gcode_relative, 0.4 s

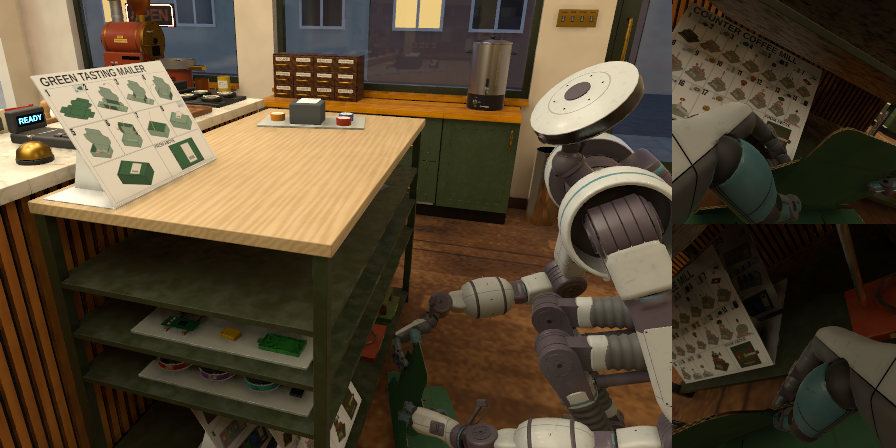R 620 -77 163, -16 87 -47, 95 -1 -32, 1, tips 18 42 153, 27 57 151, 7 71 156. L 546 127 165, 31 -81 -49, -95 -28 -14, 38, tips 22 -29 153, 30 -87 154, 6 -87 154. Base. Camera 469 1294 1240, 26 -88 -39, -96 -29 1

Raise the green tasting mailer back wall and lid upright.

T1 G91 G1 X0.0 Y0.0 Z0.0 A0.0 B0.0 C0.0 S0.0
T1 M100 (thumb) 1.2 0.1 -0.1
T1 M100 (middle) -0.7 -0.1 -1.0
T2 G91 G1 X0.0 Y0.0 Z0.0 A0.0 B0.0 C0.0 S27.7
T2 M100 (thumb) 0.3 -4.9 0.1
T2 M100 (index) 0.0 5.6 0.0
T2 M100 (middle) 0.3 6.4 0.0
